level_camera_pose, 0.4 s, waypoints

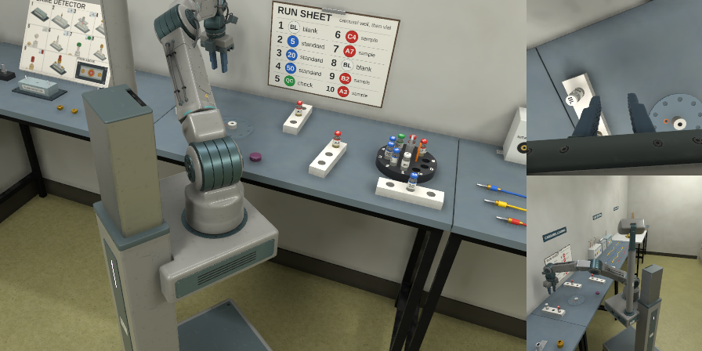R -122 656 1585, 8 99 11, 82 -1 -58, 35. Base. Camera 1651, 3 57 82, 100 -5 0
R469664646508599511582499442035 B500500500

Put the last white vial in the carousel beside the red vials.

R452674655506599513589500455035
